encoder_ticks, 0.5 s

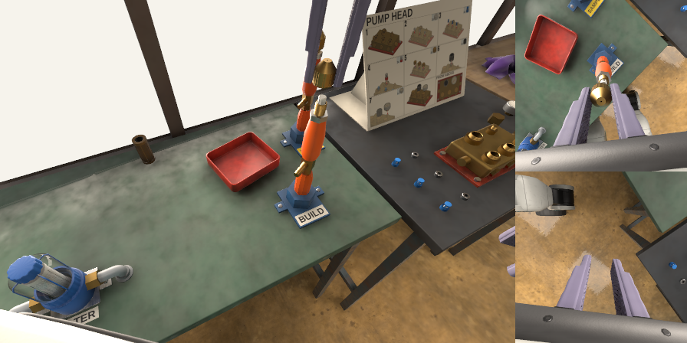R joints 146 61 -127 130 -63 86 157, 320 -258 219, 0 0 -100, 99 -14 0, 30. L joints 120 2 -97 59 119 -101 54, 490 -7 320, -1 1 -100, -6 -100 -1, 29. Torso joints 298. Base. Head 12 50. Camera 145 15 503, 63 13 -77, 21 -98 0
3705,2746,605,3528,1334,3028,3838,30,3411,2068,945,2717,3400,900,2667,29,298,0,0,2048,2184,2617

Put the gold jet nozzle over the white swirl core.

3705,2747,605,3528,1334,3028,3838,30,3399,2066,937,2731,3393,925,2733,0,298,0,0,2048,2184,2617
